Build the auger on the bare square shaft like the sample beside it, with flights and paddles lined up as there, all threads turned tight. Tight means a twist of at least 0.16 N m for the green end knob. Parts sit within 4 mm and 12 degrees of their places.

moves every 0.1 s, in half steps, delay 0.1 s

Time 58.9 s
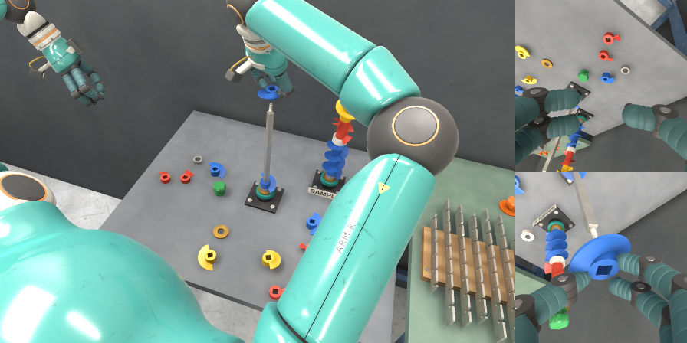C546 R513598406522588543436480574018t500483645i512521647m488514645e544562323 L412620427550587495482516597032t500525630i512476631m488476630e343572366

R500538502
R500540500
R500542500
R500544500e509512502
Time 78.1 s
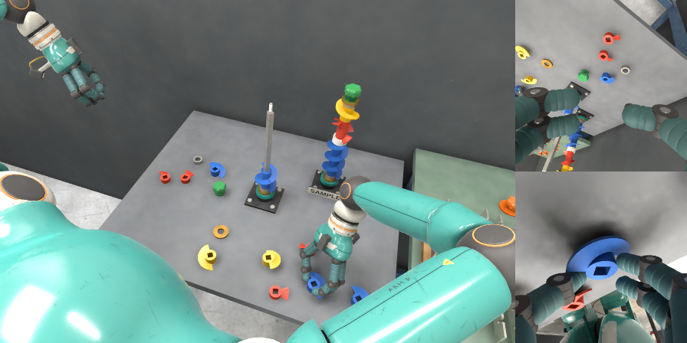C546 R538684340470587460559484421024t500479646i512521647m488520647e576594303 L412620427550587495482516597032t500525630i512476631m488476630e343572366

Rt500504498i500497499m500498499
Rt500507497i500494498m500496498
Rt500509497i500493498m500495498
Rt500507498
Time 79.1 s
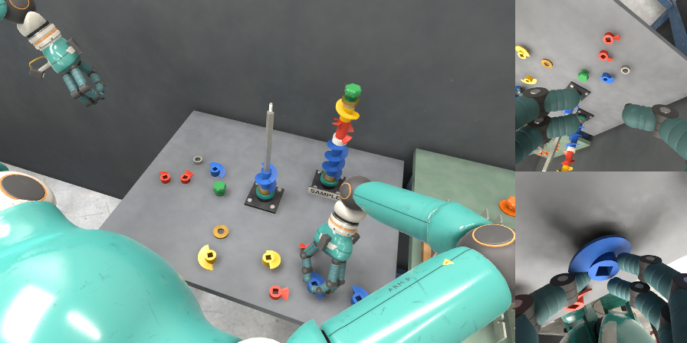C546 R538684340470587460559484421017t500483645i512521647m488512645e576594303 L412620427550587495482516597032t500525630i512476631m488476630e343572366

R500468502500496500500
R501460504500490498500
R503452512500476498500e486474516
R505446521500460500500e478468526
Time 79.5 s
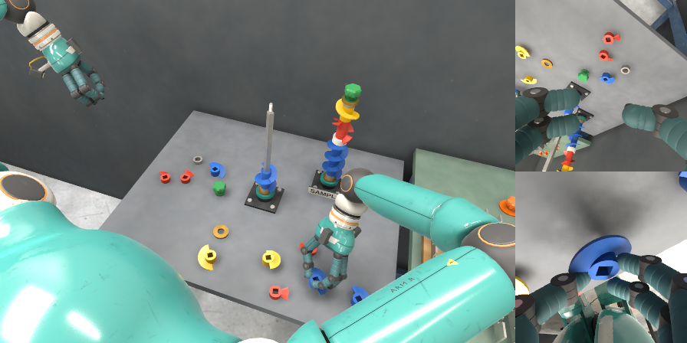C546 R538676341472587459563484424017t500483645i512521647m488512645e575590304 L412620427550587495482516597032t500525630i512476631m488476630e343572366

R507440527500450500500
R506436531500444498500
R506434533500442498500
R505434534500444500500
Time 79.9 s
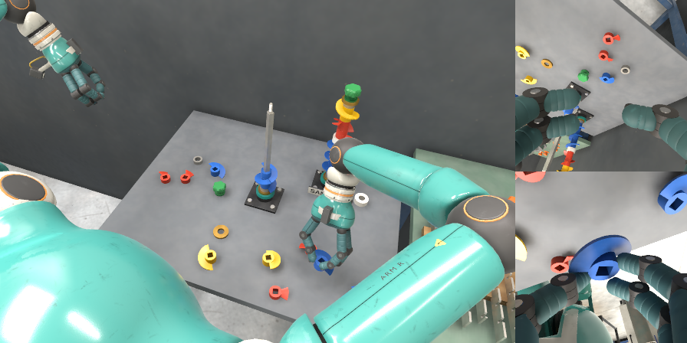C546 R540664346487587452584483448017t500483645i512521647m488512645e570585309 L412620427550587495483516597032t500525630i512476631m488476630e343572366

R505434534500444500500
R504434532500444498500
R503434534500444498500e466466521
R501436535500444500500e465462517
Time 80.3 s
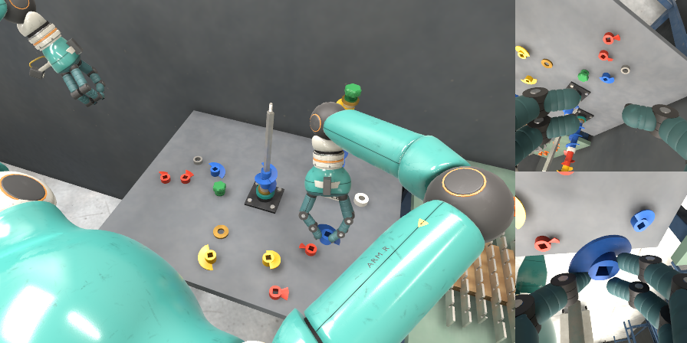C546 R542648354511587452598483492017t500483645i512521647m488512645e562577317 L412620427550587495482516597032t500525630i512476631m488476630e343572366

R498436533500444500500e460452512
R498434533502442500500e463452507
R496434534502442500500e470462504
R496436534502444500500t500506498i500489497e476470502
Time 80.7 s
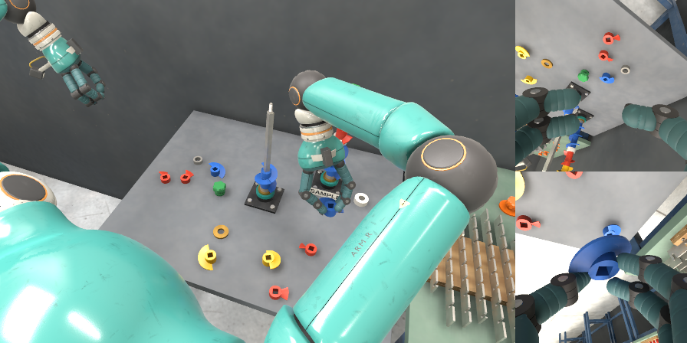C546 R542636361528587459595483528017t500483645i512521647m488512645e556570318 L412620427550587495482516597032t500525630i512476631m488476630e343572366

R494438534500444498500e479474499
R490436535500444500500e479474499
R489438536500442500500e482474494
R487438536502442500500
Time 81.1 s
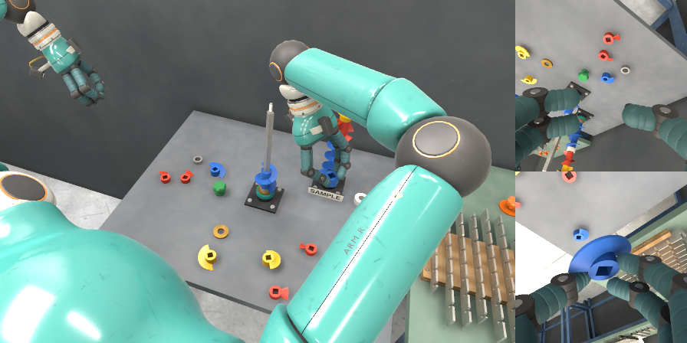C546 R541622369542587474575482564017t500483645i512521647m488512645e551564318 L412620427550587495482516597032t500525630i512476631m488476630e343572366

R483438537502444500500
R478442536500444500500
R474444537500444500500
R471448538500442500500e486480493
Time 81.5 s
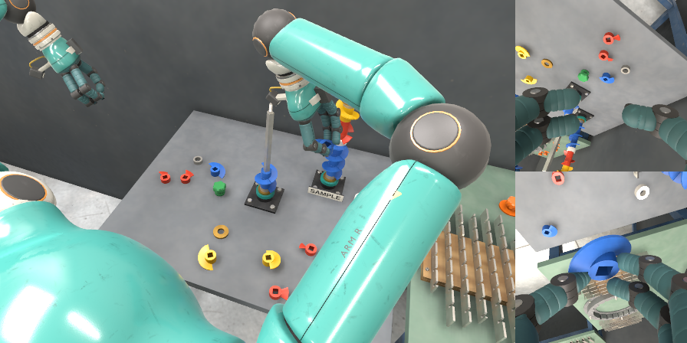C546 R538609377549587495542482589017t500483645i512521647m488512645e548559317 L412620427550587495483516597032t500525630i512476631m488476630e343572366

R465452540500442500500
R459456541500444502500
R453468543500444502500
R449476544500444502500
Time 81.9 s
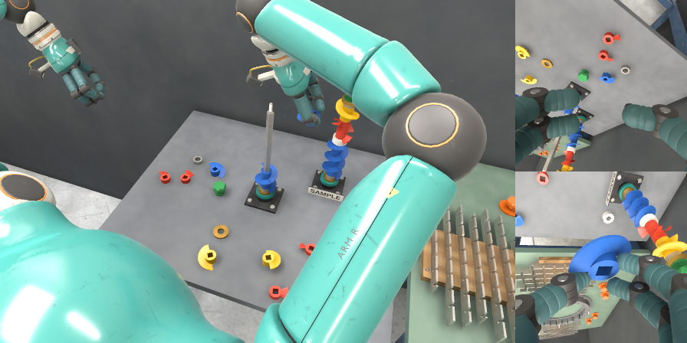C546 R530598386546587515502482598017t500483645i512521647m488512645e545556317 L412620427550587495482516597032t500525630i512476631m488476630e343572366

R450488546502444500500
R448498546502442500500
R453510549500444502500
R460516547500448502500
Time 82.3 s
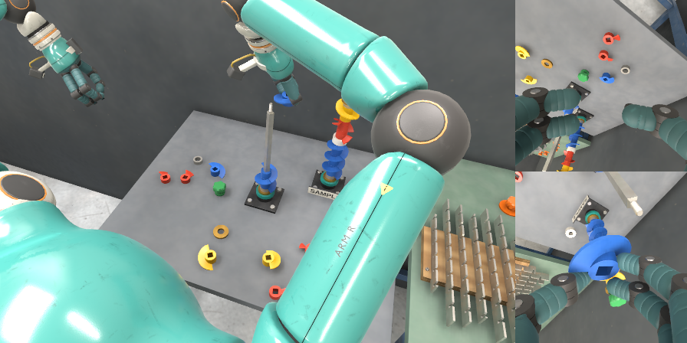C546 R519595397536587533461481590017t500483645i512521647m488512645e543558320 L412620427550587495482516597032t500525630i512476631m488476630e343572366

R473518540500460502500
R485512529500472500500
R493506514500486500500
hold
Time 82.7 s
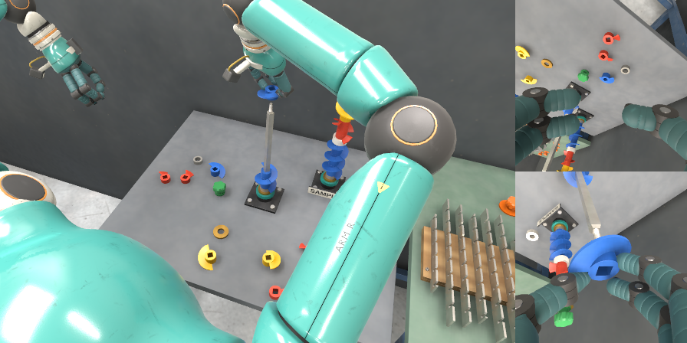C546 R513598406524588542436481575017t500483645i512521647m488512645e543562324 L412620427550587495482516597032t500525630i512476631m488476630e343572366

Ri500488496
R500500500
R500504500
R505516503500498502500
